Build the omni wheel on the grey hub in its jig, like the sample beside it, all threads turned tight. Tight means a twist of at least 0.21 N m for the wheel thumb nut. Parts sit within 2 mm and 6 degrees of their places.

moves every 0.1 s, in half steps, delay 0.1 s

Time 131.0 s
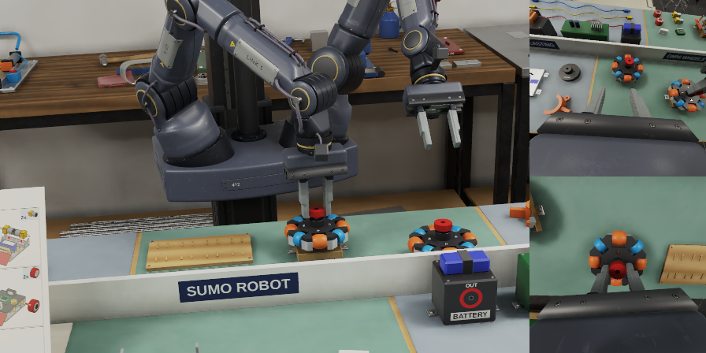C521 R516661607500600500402500482031e463565651 L579637626504565424400500494044e573548731

R499498501500558500500
R497498503500590500500
R497498503499612499500e530492524
R496498501500624500500
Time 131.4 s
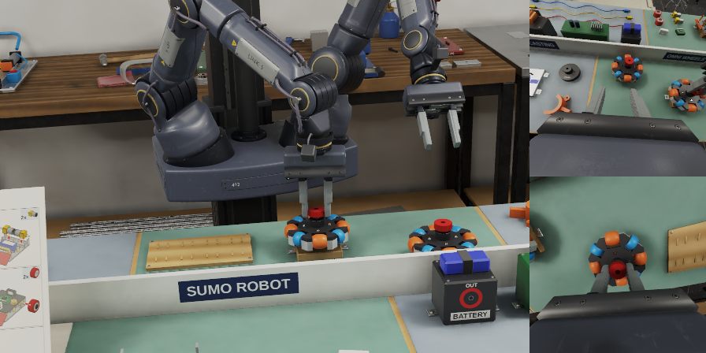C521 R516661607500600500404500528031e467564655 L579637626504565424400500494044e573548731

R496498501500624500500
R496498501500624500500
R497498503500626500500e538498527
R497498503500626500500
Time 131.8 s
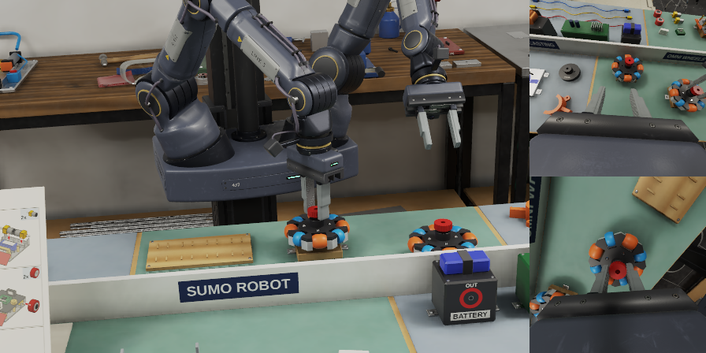C521 R516661607500600500461500592031e473563660 L579637626504565424400500494044e573548731

R497498503500624500500
R496500501501624501500
R496500501501624501500
R497500503501624501500e541512527
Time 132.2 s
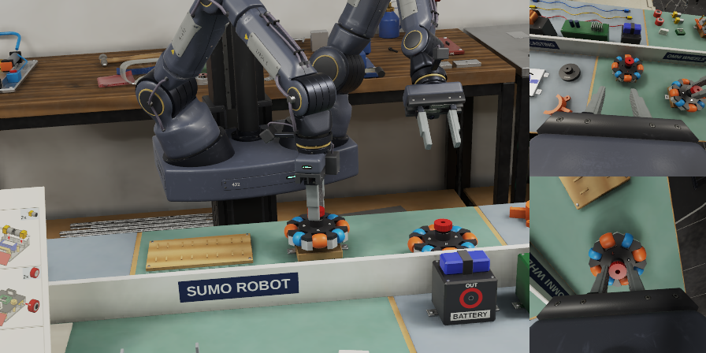C521 R516661607500600500547500588031e480564665 L579637626504565424400500494044e573548731

R497500503500626500500
R497500503500624500500
R497500503500628500500
R497500503501626501500
